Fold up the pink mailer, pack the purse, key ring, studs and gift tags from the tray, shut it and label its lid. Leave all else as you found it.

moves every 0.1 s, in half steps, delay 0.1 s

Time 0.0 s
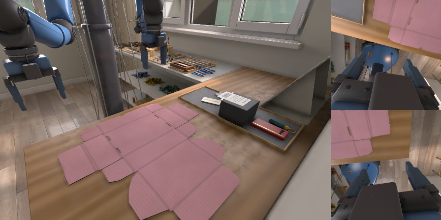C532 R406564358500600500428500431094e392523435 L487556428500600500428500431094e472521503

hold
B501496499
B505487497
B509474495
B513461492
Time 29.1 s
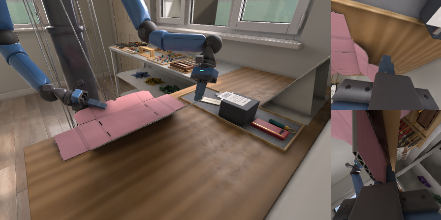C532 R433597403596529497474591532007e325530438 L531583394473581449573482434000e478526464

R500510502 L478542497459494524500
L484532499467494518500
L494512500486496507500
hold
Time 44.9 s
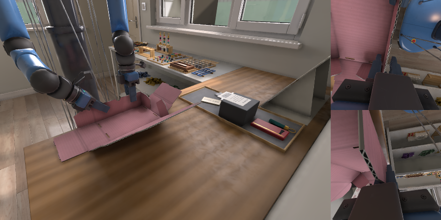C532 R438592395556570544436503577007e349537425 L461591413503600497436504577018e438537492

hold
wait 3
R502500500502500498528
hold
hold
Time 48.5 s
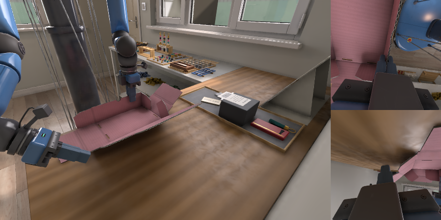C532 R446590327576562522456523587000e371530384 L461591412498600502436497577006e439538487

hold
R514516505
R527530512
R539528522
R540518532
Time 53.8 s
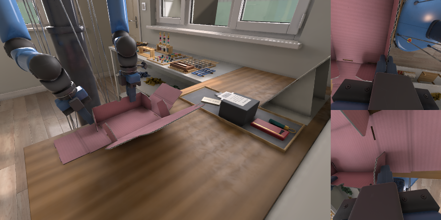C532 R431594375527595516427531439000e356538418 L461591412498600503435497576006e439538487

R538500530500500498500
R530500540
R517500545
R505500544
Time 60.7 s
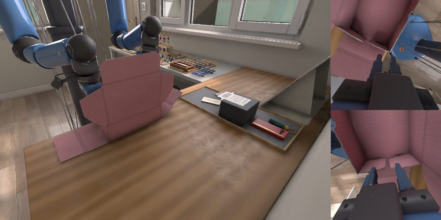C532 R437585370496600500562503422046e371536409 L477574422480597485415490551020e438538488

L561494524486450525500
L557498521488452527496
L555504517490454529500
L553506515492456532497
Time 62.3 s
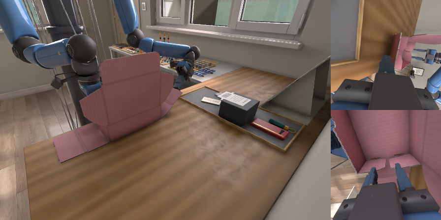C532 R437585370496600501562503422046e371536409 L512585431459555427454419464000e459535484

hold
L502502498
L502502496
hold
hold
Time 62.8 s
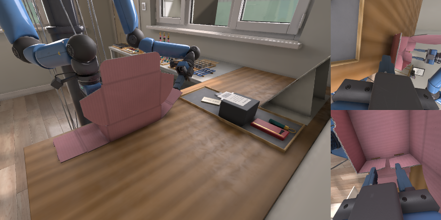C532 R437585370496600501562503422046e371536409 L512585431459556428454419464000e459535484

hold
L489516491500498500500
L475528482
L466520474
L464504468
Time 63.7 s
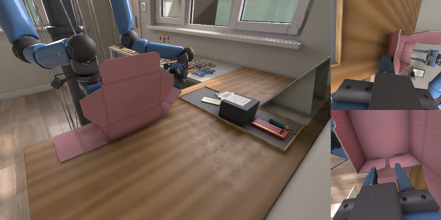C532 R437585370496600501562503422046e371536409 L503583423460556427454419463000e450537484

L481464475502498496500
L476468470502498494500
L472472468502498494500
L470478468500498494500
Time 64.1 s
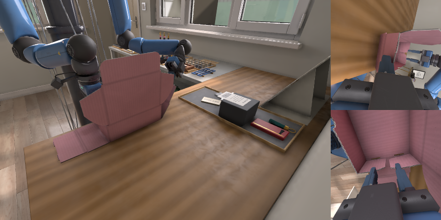C532 R437585370496600501562503422046e371536409 L498575417463559428451422461000e444537485

L470482466500496494500
L468486464502496492500
L468490464505496490500
L468492464505496488520
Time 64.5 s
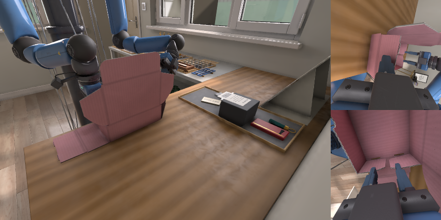C532 R437585370496600501562503422046e371536409 L492571411468562428449425459000e439538487

L472504466507496484500
L480514471511496479537
L487518477514496475500
L491518481514496475540
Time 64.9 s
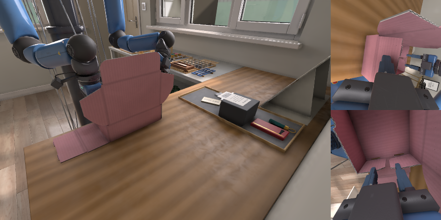C532 R437585370496600501562503422046e371536409 L486572404480571432439437452000e433537491

L495520486516496475540
L497522488516496475540
L499518486514498475540
L499518488514498475540
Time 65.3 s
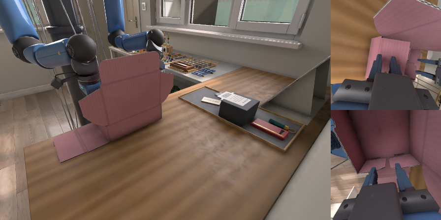C532 R437585370496600500562503422046e371536409 L484576401497580440430456444036e432537494

L499520488514498475527
L497520486514498475517
L495520484516498475500
L493520484516498475500
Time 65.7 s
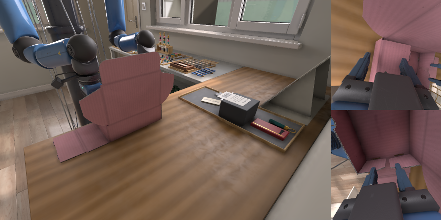C532 R438585370496600501562503422046e371536409 L484580399515585449424476439074e434537496

R496514500502500502500 L497522486514500473500
L503528490512500475493
L504534496507500482500
L506538500505500490475
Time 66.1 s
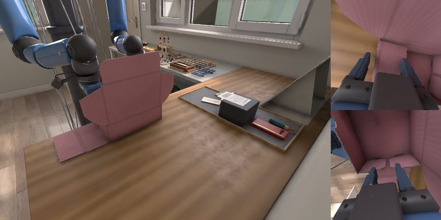C532 R438585370496600501563503422046e372536409 L483585396531585457422497437075e436537496

L508542504
L510540505
L508526504
hold
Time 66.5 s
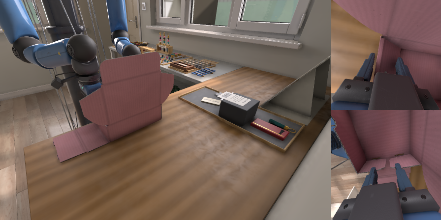C532 R437585370496600501563504422046e371536409 L485593397533584458422500437050e436537496

hold
hold
hold
hold
L504516508510500509495
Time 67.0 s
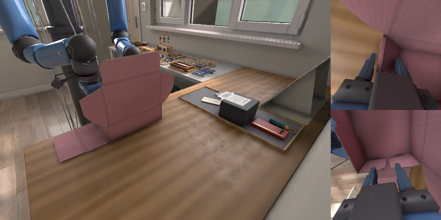C532 R437585370495600501562504422046e372536409 L485593398533584458422500437050e436537496

L505528518519500515490
L505532520523502517500
L503528518521502515500
L503520514513500509500
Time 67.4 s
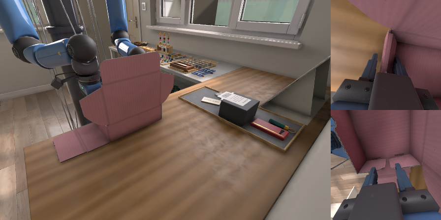C532 R437585370496600501562503422046e371536409 L485598401522593470422498438041e438537490

L503516512508500502460
L505514510
L508510506
hold
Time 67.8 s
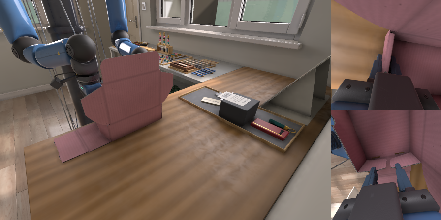C532 R438585370495600501563503422046e372536409 L486599402520594471422497437015e438538490

hold
hold
hold
hold
L502508492492502492500
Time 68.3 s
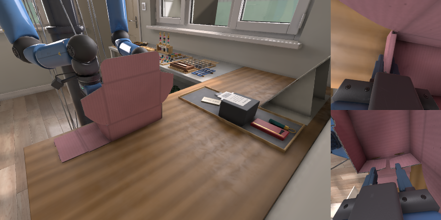C532 R438585370495600501563504422046e372536409 L486599402521594473422499437013e438538489

L507504486483502485505
L509500481475502478500
L509500477473502478500
L507510480479502485500
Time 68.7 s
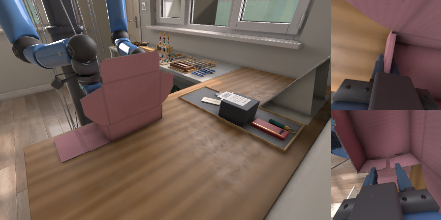C532 R438585370495600501562504422046e372536409 L487599401528590466422500437013e436537493

L503522490
L500530492
L500534494
hold
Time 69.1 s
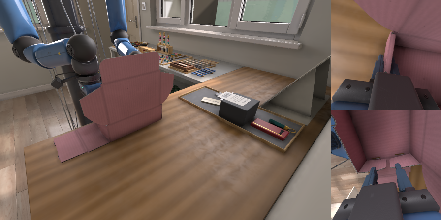C532 R437585370496600501562503422046e372536409 L488598400533585459422500437014e435537495

L500534496500502500510
L500534496502502496500
L500532494502500494500
L500532494
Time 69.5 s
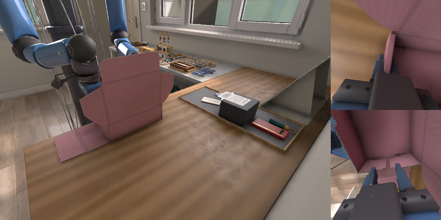C532 R437585370496600501562503422046e372536409 L488599400534585460422502438014e436537495

hold
hold
L502514492494498496500
L502500492492498500500
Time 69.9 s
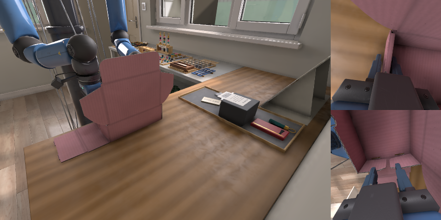C532 R438585370496600501562503422046e372536409 L487599400532586461421502439024e436537494

L502492492
L504488492494496494476
L502490496496498496500
hold
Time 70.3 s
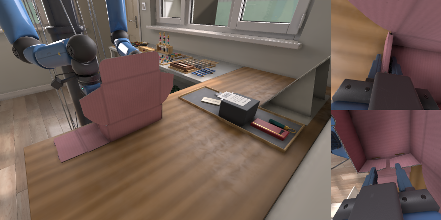C532 R437585370495600501562504422046e371536409 L487598399532585459422500438024e435537495

hold
hold
hold
hold
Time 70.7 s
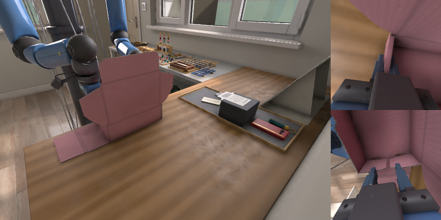C532 R437585370495600501562504422046e372536409 L488597399533585459422500438013e435537496

hold
R498502500
R498488500500500500474
R500470500500500500500
R494458496502504500470
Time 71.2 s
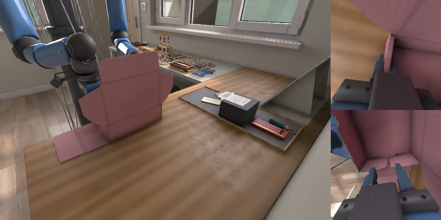C532 R437583370495600501562504422047e371536409 L488597399533585458422500438013e435537496

R473466480512522493500 L500500504498498502500
R450482463525540485500 L500500508494498506500
R442496458529550484483 L500500506491500510500
R446502461529552484495 L500500504491500510500
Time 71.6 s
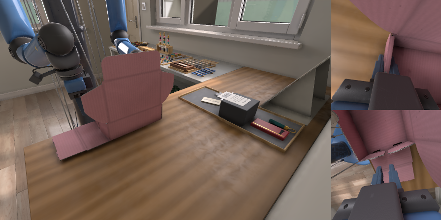C532 R428577364506598516541513410015e367536407 L488597400529585456422494437013e434537497

R452506465531550486500 L502500502492498508500
R454508467533550488497 L502498502494498508500
R458510469533550490500 L502498502496500506500
R460514470533550488500 L500500500
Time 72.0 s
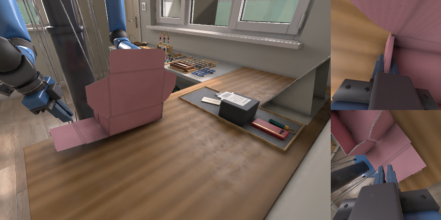C532 R418579356526590534506533406010e363536405 L488597401525584452423487437013e433537497

R462518472533550488500
R464520474533550488500
R468524474531550486500
R471526474531550486497
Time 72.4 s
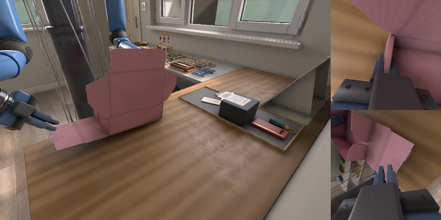C532 R410583350550577541477557421010e360536403 L488597401525584452423487437013e433537497

R473530476531550488500
R475534478529550488491
R479540483531552488500
R485542485529548488500
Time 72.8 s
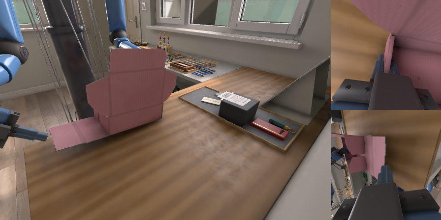C532 R405591345572561533458576451000e357536403 L488597401525584452423487437013e433537497

R490528491516530493500
hold
hold
hold
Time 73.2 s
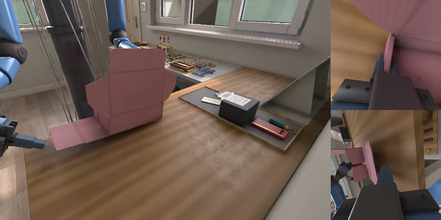C532 R403594344578556528455581463000e356537404 L488597401525584452423487437013e433537497

hold
hold
L498500504
hold
hold
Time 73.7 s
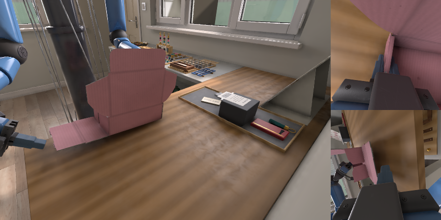C532 R403594344578556528455581462000e356537404 L488597401525584452423487437013e433537498

hold
R513508515
R526516528
R534510532
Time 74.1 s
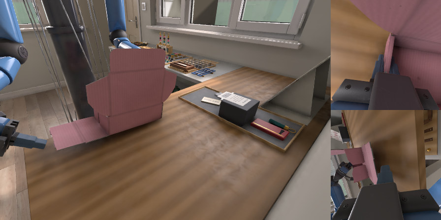C532 R405596346578556528455581462000e357537406 L488597401525584452423487437013e433537498

R534502530
R523500517 L498500500504500494500
R510496509 L496500498507500490500
R510480505 L492500494509500490500
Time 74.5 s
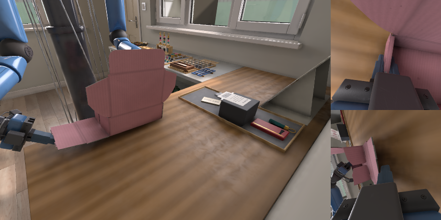C532 R411596351578557528455581462000e357537410 L488597401529585455423492437013e434537498

R516460505 L492500494507500490500
R521450509 L496502498504502494500
R523448513 L498504500
R525452518 L498504500
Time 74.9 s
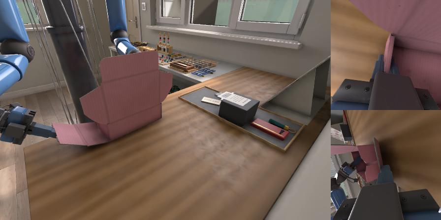C532 R414589352577557528454581462000e357537413 L487597401534585459423500436013e434537497

R527454520
R531458520498502500500
R535462520494504502500
R537470524494504504500
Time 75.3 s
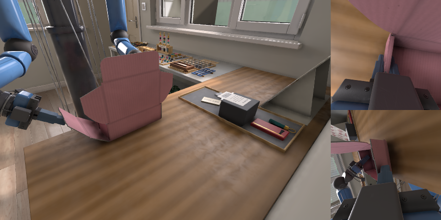C532 R421578357577558526453580461000e356538420 L487597401533585459423499436013e435537497

R541474524494502504500
R542478527494502504500
R542482527494504504500
R542486527492504506500
